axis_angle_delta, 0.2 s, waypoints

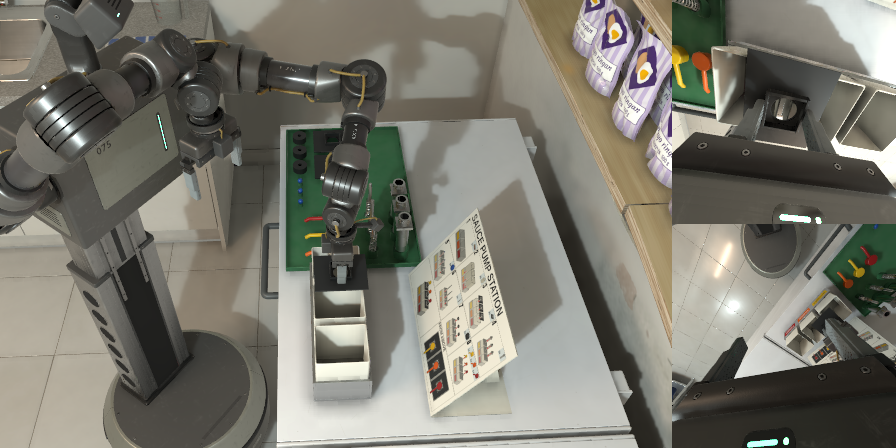R 313 48 542, 0 0 -100, 0 100 0, 110. L 497 220 203, 0 -1 -100, 62 -78 0, 53. Base. Camera 1050 -587 1434, -39 55 -74, 82 58 0

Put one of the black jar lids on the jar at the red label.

right position: 0.0 0.0 0.0
left position: 3.4 -4.7 0.0; rotation: -0.10 -0.99 -0.06 0.3; gripper: 4.7
base: 0.0 0.0 0.0
